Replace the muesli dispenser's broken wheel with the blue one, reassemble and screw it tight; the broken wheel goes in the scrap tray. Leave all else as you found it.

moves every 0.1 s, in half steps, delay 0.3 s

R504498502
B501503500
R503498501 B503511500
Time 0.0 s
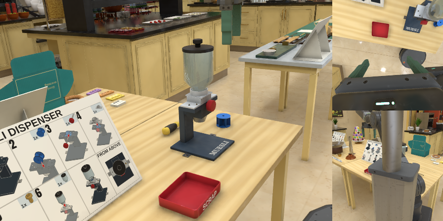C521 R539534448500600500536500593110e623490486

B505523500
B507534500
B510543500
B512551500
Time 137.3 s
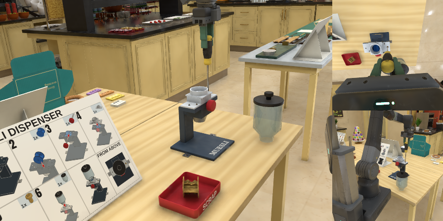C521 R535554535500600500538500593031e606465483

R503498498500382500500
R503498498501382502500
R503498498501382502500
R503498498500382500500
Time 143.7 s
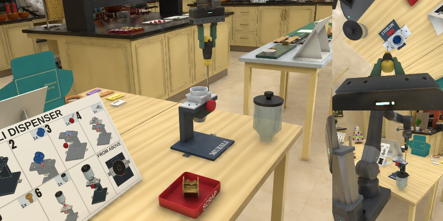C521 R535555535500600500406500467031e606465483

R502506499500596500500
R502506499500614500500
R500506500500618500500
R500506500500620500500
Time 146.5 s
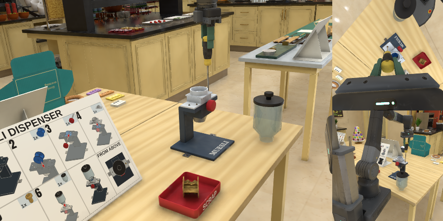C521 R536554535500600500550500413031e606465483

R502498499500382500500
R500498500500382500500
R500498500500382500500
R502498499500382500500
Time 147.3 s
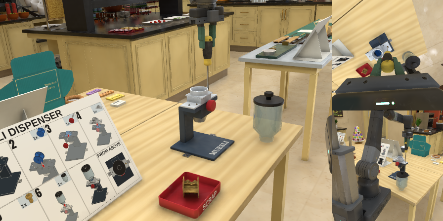C521 R535554536500600500574500567031e606465484

R502498496501382502500
R503498498500382500500
R503498498502382499500
R502498499502382499500
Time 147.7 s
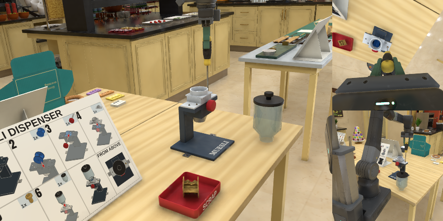C521 R535554535500600500495500600031e606465483

R502498496500382500500
R503498498500382500500
R503498498500382500500
R503498498500384500500
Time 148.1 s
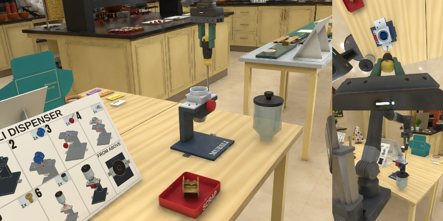C521 R535554535500600500419500558031e606465483

R503500498500394500500
R503504498501434502500
R503508498501476502500
R502506499
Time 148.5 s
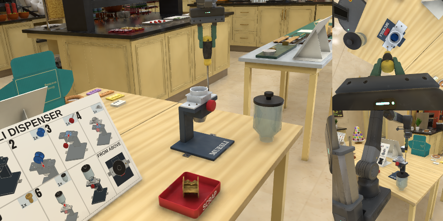C521 R535554535500600500403500477031e606465483

hold
hold
R500506500498548501500
R500506500498598501500
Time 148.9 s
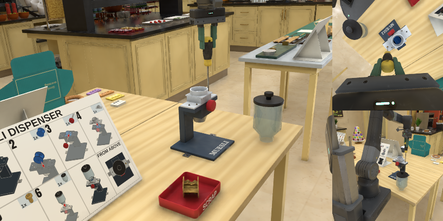C521 R535555535500600501406500466031e606465483

R500506500500616500500
R500506500500618500500
R500506500500620500500
R500506500500620500500
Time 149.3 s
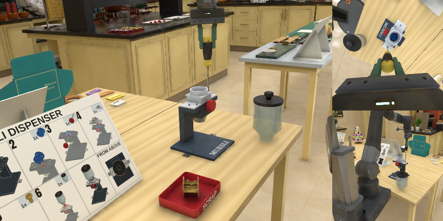C521 R535555535500600500403500522031e606465483

R500506500501620502500
R502506499499620503500
R501506502499620503500
R501506502498622501500
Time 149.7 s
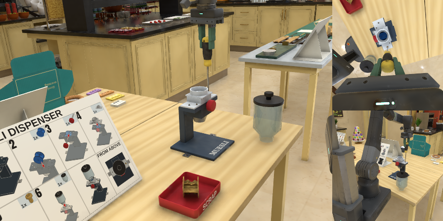C521 R535555535500600500456500590031e605465484

R500506500498622501500
R502506499501620502500
R502506499501620502500
R501506502499620503500
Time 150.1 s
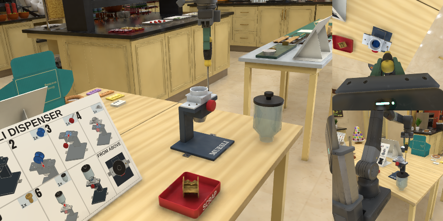C521 R535555535500600500543500590031e605465484

R501506502499620503500
R502506499501620502500
R502506499501620502500
R502506499501620502500
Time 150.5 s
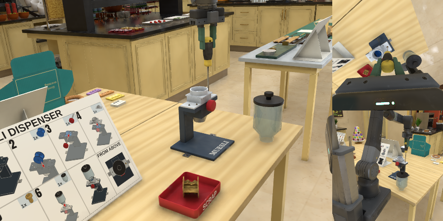C521 R536555535500600500597500524031e605465484

R502506499501620502500
R502506499501620502500
R502506499501620502500
R502504499500610500500
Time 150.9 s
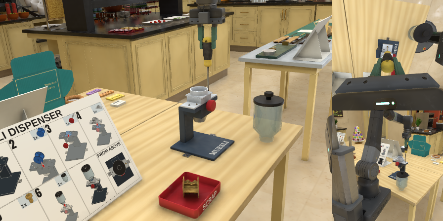C521 R536555535500600500579500439031e606465484

R502498499500568500500
R503494501501518502500
R503492501501458502500
R501494502500410500500
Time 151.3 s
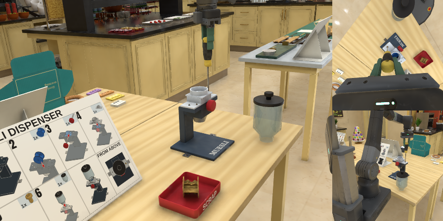C521 R536555535500600500519500402031e606465483

R500498500500388500500
R502498499500384500500
R502498499500384500500
R502498499500382500500
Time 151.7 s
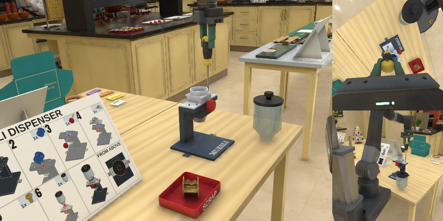C521 R535555535500600500568500426031e606465483

R500498500500382500500
R500498500500382500500
R502498499500382500500
R502498499500382500500
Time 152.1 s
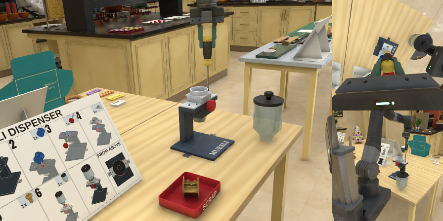C521 R535554536500600500600500506031e606465484

R501498497500382500500
R501498497501382502500
R501498497501382502500
R503498498502382499500
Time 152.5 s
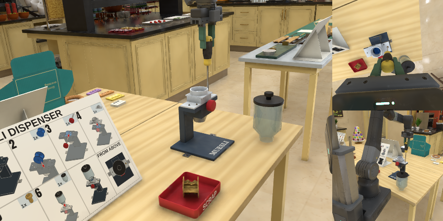C521 R535555536500600500558500582031e605465484

R503498498502382499500
R502498496500382500500
R502498496500382500500
R503498498500382500500
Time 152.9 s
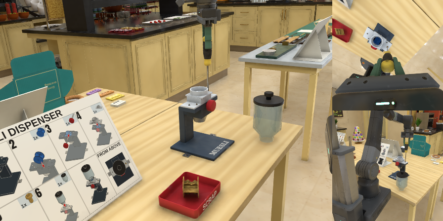C521 R535555535500600500472500596031e606465483

R503498498500382500500
R503498498500382500500
R503498498501384502500
R503500498501394502500
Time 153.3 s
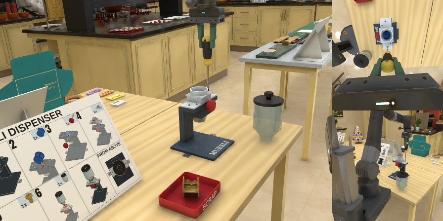C521 R535554535500600500408500539031e606465483

R503504498500434500500
R502510499500476500500
hold
hold
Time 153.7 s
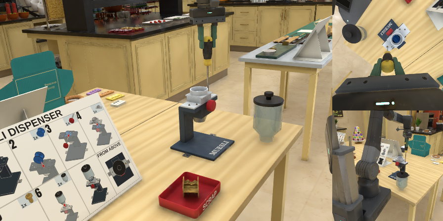C521 R535555535500600500405500468031e606465483

hold
R500506500500550500500
R500506500500598500500
R500506500498614501500
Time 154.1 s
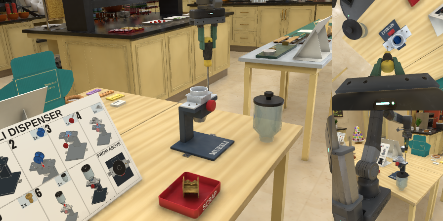C521 R535555535500600500406500466031e606465483

R500506500498616501500
R500506500500618500500
R500506500500618500500
R500506500500618500500
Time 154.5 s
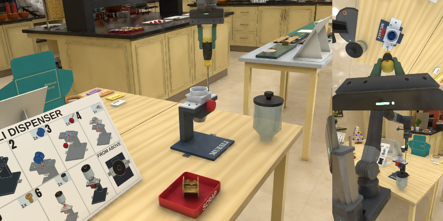C521 R535555535500600500409500542031e605465484

R500506500501616502500
R502506499501602502500
R500506500499588503500
R501506502498582501500
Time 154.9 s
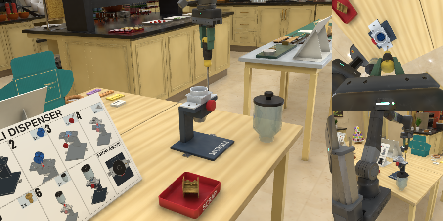C521 R535555535500600500474500597031e605465484

R500506500498580501500
R502504499501580502500
R502504499501580502500
R501504502499582503500
